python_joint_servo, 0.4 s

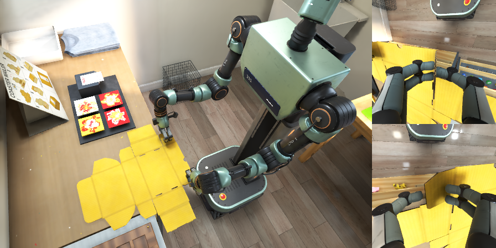R joints 9 -1 96 16 -105 -87, 461 -165 10, -1 29 -96, -2 96 29, 39, tips 0 -29 129, 12 28 131, -12 28 131. L joints 6 -6 102 19 -107 -84, 444 111 34, 0 -41 -91, 0 91 -41, 0, tips 0 10 129, 12 -5 130, -12 -5 130. Torso joints 746. Base. Camera 700 420 1028, -30 -49 -82, -90 43 7
right.servo_j([0.152, -0.018, 1.677, 0.285, -1.826, -1.516])
right.gripper.move(0.039)
right.move_thumb(0.000, -0.029, 0.129)
right.move_index(0.012, 0.028, 0.131)
right.move_middle(-0.012, 0.028, 0.131)
left.servo_j([0.102, -0.109, 1.778, 0.323, -1.859, -1.465])
left.gripper.move(0.000)
left.move_thumb(0.000, 0.010, 0.129)
left.move_index(0.012, -0.005, 0.130)
left.move_middle(-0.012, -0.005, 0.130)
torso.move(0.746)
base.move(0.000, 0.000, 0.000)

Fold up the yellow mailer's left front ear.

right.servo_j([0.158, -0.067, 1.709, 0.247, -1.861, -1.509])
right.move_thumb(0.000, -0.028, 0.129)
right.move_index(0.012, 0.027, 0.130)
right.move_middle(-0.012, 0.027, 0.130)
left.servo_j([0.102, -0.109, 1.778, 0.323, -1.859, -1.466])
left.move_thumb(0.000, -0.004, 0.120)
left.move_index(0.012, 0.004, 0.124)
left.move_middle(-0.012, 0.006, 0.124)
